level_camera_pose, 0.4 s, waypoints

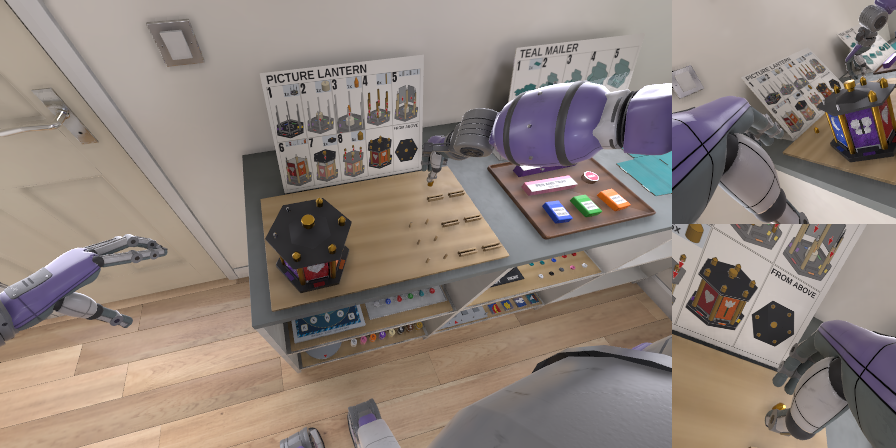R 247 503 524, 0 100 -1, 3 1 100, 25, tips 15 27 124, 23 67 126, 7 67 125, -10 40 66. L -311 405 167, 38 88 27, -34 40 -85, 96, tips 15 12 123, 21 -106 124, 4 -106 125, -13 -107 122. Base. Head -21 55. Camera 1399, 0 82 58, 100 0 0
R562626381500600499503501600025t500500500i500500500m500500500r500500500 L422601292538588527466540415096t500500500i500500500m500500500r500500500 B500500500 E500500

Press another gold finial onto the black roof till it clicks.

R568630385500600500503500600025
